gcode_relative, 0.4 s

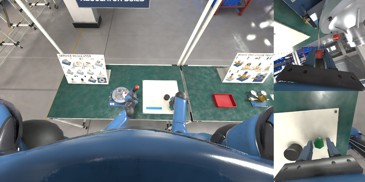R 403 -310 27, 0 0 -100, -99 -11 0, 46. L 480 41 150, 88 -8 -47, 34 78 52, 28. Base. Camera 93 0 942, 45 1 -89, 2 -100 0

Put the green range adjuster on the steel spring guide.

T1 G91 G1 X0.4 Y0.0 Z-1.2 A0.0 B0.0 C0.0 S6.3
T2 G91 G1 X0.0 Y0.0 Z0.0 A0.0 B0.0 C0.0 S0.0
